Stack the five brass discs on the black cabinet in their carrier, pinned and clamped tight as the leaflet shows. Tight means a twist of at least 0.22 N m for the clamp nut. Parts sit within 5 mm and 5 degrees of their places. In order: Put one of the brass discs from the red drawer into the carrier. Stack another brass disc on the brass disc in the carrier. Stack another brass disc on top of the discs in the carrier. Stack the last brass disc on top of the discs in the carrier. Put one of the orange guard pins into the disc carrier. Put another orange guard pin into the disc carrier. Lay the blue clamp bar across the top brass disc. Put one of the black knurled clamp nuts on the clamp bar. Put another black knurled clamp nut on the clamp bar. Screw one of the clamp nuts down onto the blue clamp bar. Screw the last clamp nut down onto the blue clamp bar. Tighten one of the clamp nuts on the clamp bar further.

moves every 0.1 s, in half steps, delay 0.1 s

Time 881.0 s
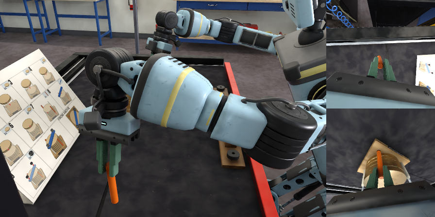C531 R486603501470592473564499423015e570573547 L471597348491597477407500537015e547564338

R500506500
R501504502
R501504502
R500506500
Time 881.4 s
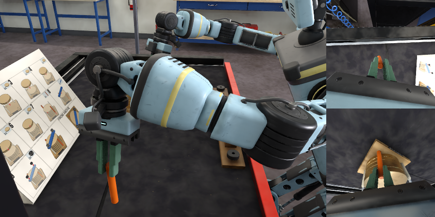C531 R486604501470591473564499423015e570574548 L471597348491597477407500537015e547564338

R500510500
R500514500
R498514501
R500512500
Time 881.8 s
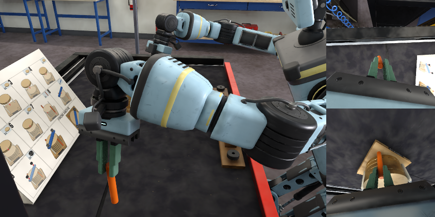C531 R485607501470591473564498423015e570575548 L471597348491597477407500537015e547564338

R501512502
R501510502
R500510500502500499500
R500508500
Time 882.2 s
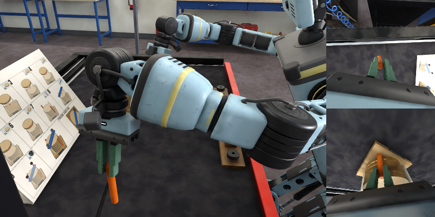C531 R485609500470592473564498423015e570576548 L471597348491597477407500537015e547564338

hold
hold
R499502503500500500521
R499498503
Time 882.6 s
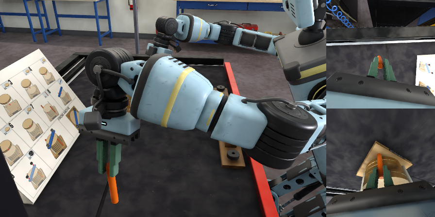C531 R486609501470592473564499423017e570576548 L471597348491597477407500537015e547564338

R500486500
R504468500
R531452505
R561446507502496499506
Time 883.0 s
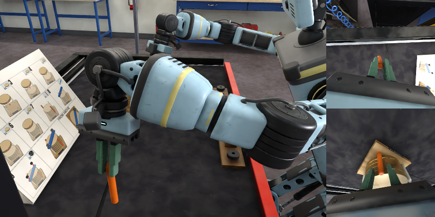C531 R488603501470592474564499423036e571574550 L471597347491597477407500537015e547564338

R589466500506472494500e534482547
R606496489510444489505e526494538
R613512485513432487500e523502533
R613514485516430488505
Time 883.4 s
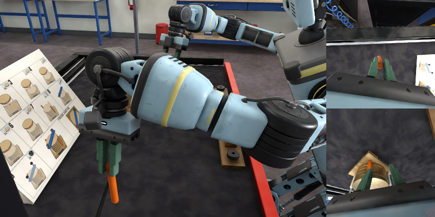C531 R509599500483595473586500448047e578572559 L471597348491597477407500537015e547564338

R611514486517430490500
R611512486516428492504
R610514489517428494500e517500520
R609514490517430497500
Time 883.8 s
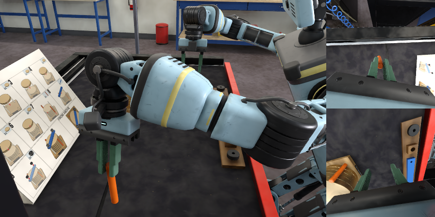C531 R533602497499598482600501498056e581573564 L471597348491597477407500537015e547564338

R608512488519428500500
R607510486518428503500e512480509
R606510489516428504500e519470512
R600510491515434505500e514476508
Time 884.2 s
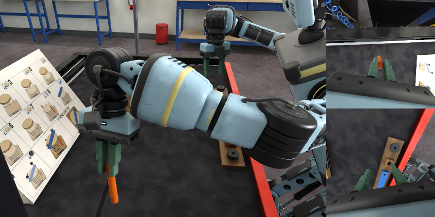C531 R556605495501600496587501549056e585569567 L471597348491597477407500537015e547564338

R561508493508458502500
hold
R502502499
hold
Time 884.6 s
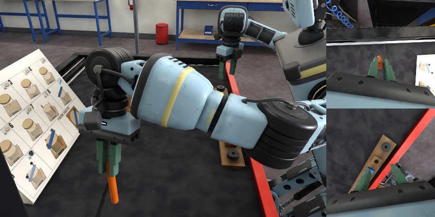C531 R564606495500600500577500564056e585568567 L471597348491597477407500537015e547564338

R502500499500500500500
hold
B500500497
B501498487
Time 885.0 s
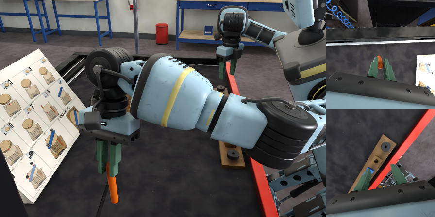C531 R564606495500600500577500564056e586568567 L470597348491597477407500537015e547564338

B502495472
B503493457
B504492446
B504490437
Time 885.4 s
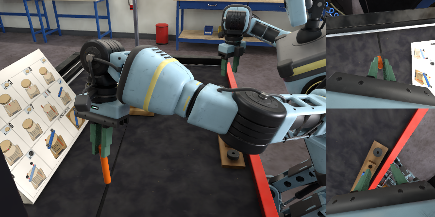C531 R570606507500600500584500554056e600568576 L460597372488597478412500548015e534564353

R500500500 B504489431
B504488428
B504489429
B504489432
